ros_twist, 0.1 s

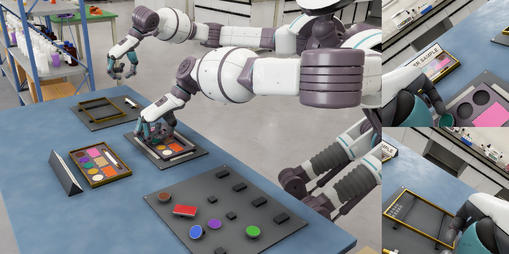R 872 -234 103, 1 1 -100, 95 32 2, 4, tips 24 41 133, 27 75 135, 8 54 93. L 778 149 14, 4 -1 -100, -96 -28 -4, 11, tips 25 -36 134, 27 -78 136, 8 -56 80. Camera 834 1115 554, -15 -88 -45, -98 17 0

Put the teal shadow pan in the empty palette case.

right_twist: {linear: {x: 0.000, y: 0.001, z: 0.000}, angular: {x: 0.00, y: 0.00, z: 0.00}}
right_gripper: {position: 0.004}
right_thumb: {thumb_x: 0.000, thumb_y: 0.000, thumb_z: 0.000}
right_index: {index_x: 0.000, index_y: 0.000, index_z: 0.000}
right_middle: {middle_x: 0.000, middle_y: 0.000, middle_z: 0.000}
left_twist: {linear: {x: 0.011, y: -0.005, z: -0.010}, angular: {x: 0.00, y: 0.00, z: 0.00}}
left_gripper: {position: 0.000}
left_thumb: {thumb_x: 0.000, thumb_y: 0.000, thumb_z: 0.000}
left_index: {index_x: 0.000, index_y: 0.000, index_z: 0.000}
left_middle: {middle_x: 0.000, middle_y: 0.000, middle_z: 0.000}
